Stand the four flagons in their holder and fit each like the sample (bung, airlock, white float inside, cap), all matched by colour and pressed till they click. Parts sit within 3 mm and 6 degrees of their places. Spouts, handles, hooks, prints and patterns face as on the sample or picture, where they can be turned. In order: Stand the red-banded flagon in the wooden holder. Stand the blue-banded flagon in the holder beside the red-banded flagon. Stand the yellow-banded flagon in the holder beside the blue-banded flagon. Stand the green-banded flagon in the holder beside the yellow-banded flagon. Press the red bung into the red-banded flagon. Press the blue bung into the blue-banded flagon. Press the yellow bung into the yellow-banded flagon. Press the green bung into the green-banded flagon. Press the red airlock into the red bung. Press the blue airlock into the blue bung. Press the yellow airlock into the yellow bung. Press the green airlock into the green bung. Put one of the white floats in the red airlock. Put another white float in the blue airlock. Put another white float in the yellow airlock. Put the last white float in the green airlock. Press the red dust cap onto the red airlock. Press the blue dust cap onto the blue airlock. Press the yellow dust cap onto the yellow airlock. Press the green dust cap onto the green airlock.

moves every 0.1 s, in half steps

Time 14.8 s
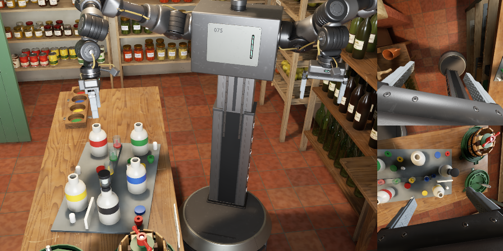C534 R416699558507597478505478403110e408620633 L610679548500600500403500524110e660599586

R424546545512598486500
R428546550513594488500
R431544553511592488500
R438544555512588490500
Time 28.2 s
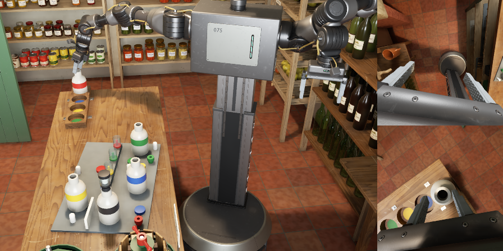C534 R346759767467594509525500597052e423669744 L610678548500600500403500524110e660599586

R544462415499488498500
R550480400499486498503
R552494393499484498500
R552500391497482497500
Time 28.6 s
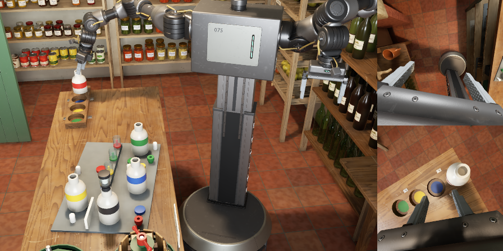C534 R355753748467594506516499599053e434663752 L610679548500600500403500524110e660599586

R554502393497480497500
R555500395499480496500
R556500392499480496500
R556500390499478496500
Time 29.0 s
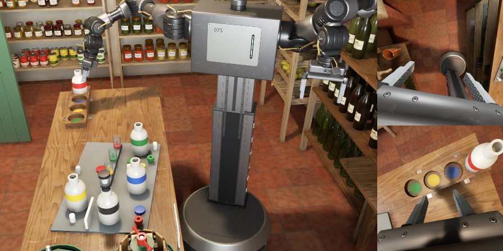C534 R366753726468595501502499600055e436662754 L610678549500600500403500524110e660599586

R554502391499476496500
R554502393500476494500
R554500393500476494500
R554498393501474496500
